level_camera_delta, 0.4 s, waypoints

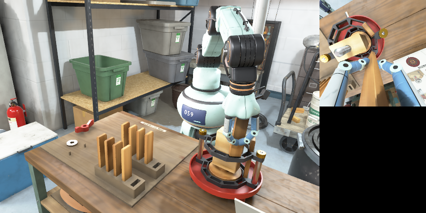R 232 337 569, 13 99 6, -2 6 -100, 6, tips 0 -16 147, 5 6 144, -6 6 144. Base. Camera 549, 2 39 92, 100 -4 0

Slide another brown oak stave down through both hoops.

R500519499501500500494t500517492i487490491m512490491 B500500500
